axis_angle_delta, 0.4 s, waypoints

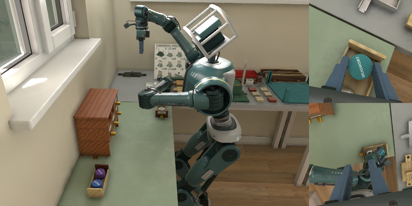R 398 -139 430, 1 0 -100, 0 -100 0, 27. L 275 -233 71, 12 -54 -83, -97 -23 1, 40. Base. Camera 291 1267 851, 2 -88 -47, -100 -3 1

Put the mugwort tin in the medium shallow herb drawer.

right position: 0.0 0.0 0.0
left position: 0.0 0.0 -2.4; rotation: -0.42 0.48 -0.77 0.1; gripper: 3.1
